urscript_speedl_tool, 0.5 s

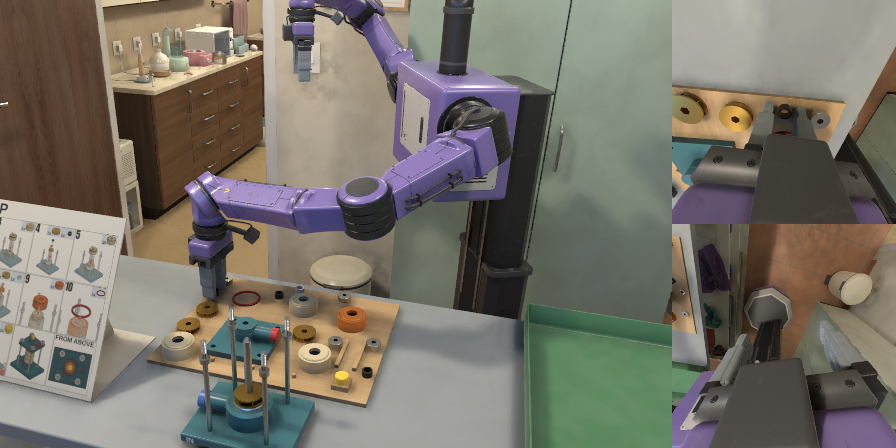R -79 277 1538, 0 100 0, -18 0 98, 94. L -239 649 1105, 0 100 0, 35 0 94, 29. Base. Camera 676, 1 41 91, 100 -3 0

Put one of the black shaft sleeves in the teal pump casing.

speedl(in_tool([0.000, 0.000, 0.000, 0.00, 0.00, 0.00]), a=5) # right
rq_move(0) # right
speedl(in_tool([-0.001, 0.002, -0.034, 0.00, 0.00, 0.00]), a=5) # left
rq_move(226) # left
set_base([0.000, 0.000, 0.000])
